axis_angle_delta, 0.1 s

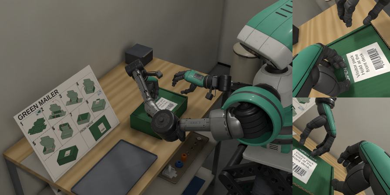R 470 -89 930, 64 2 -77, 76 10 64, 37, tips 15 21 124, 21 72 125, 4 73 125, -12 73 122, -28 75 109. L 552 5 898, -15 8 -99, -12 99 10, 33, tips 15 -25 124, 21 -69 125, 4 -75 128, -13 -72 123, -28 -72 109. Base. Camera -186 1189 1954, 44 -67 -60, -84 -54 -1

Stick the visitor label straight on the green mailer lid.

right position: 1.1 -5.4 0.9; rotation: 0.06 0.83 0.55 9.0; gripper: 4.7; thumb: 0.0 -0.7 0.1; index: 0.0 0.8 0.0; middle: 0.0 0.7 0.0; ring: 0.0 0.7 0.0; little: 0.0 0.7 0.0
left position: -1.7 0.1 1.1; rotation: 0.68 0.67 0.29 0.3; gripper: 3.4; thumb: 0.1 0.1 0.0; index: 0.0 0.0 0.0; middle: 0.0 0.0 -0.1; ring: 0.0 0.2 0.0; little: 0.0 0.0 0.0
base: 0.0 0.0 0.0
